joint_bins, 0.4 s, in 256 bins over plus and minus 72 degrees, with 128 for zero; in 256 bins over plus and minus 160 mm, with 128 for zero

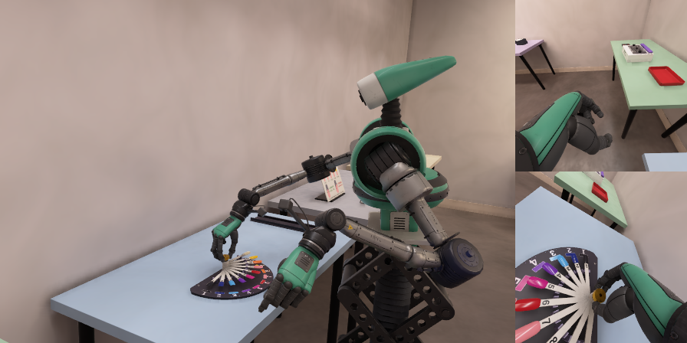R joints 67 19 -85 75 64 -42 5, 533 56 74, -1 0 -100, 59 80 0, 20, tips 14 29 124, 24 64 126, 6 64 125, -10 41 57, -21 41 52. L joints -39 21 58 135 24 -74 84, 261 583 219, 54 1 -84, 5 -100 2, 21, tips 15 -22 124, 15 -72 125, 7 -44 74, -9 -40 66, -21 -39 60. Torso joints 292. Base. Camera 65 1428 677, 25 -95 -20, -96 -27 4

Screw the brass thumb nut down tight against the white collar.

118 117 135 135 68 87 223 13 128 128 128 128 128 128 128 128 128 127 129 128 128 128 128 128 128 128 128 128 128 128 57 128 128 128 128 128 128 128 128 128 128 128 128 128 128 128 128 128 128 128
